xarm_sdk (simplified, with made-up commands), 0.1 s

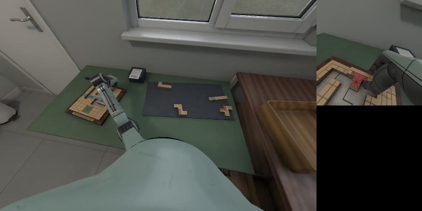R 664 481 37, 9 34 -94, 98 -21 1, 10, tips 21 36 148, 21 77 150, 9 54 76, -13 52 67. Base. Camera 102 10 662, 57 7 -82, 13 -99 0
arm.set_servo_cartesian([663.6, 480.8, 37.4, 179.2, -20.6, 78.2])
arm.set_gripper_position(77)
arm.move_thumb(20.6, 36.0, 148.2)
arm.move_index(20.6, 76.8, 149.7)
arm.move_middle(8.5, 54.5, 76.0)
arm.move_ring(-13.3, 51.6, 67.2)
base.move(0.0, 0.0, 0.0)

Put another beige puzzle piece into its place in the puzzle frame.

arm.set_servo_cartesian([663.6, 480.9, 37.8, 179.1, -20.7, 78.2])
arm.set_gripper_position(0)
arm.move_thumb(22.5, 52.0, 143.3)
arm.move_index(23.3, 60.8, 144.8)
arm.move_middle(8.5, 54.1, 76.2)
arm.move_ring(-13.3, 51.6, 67.1)
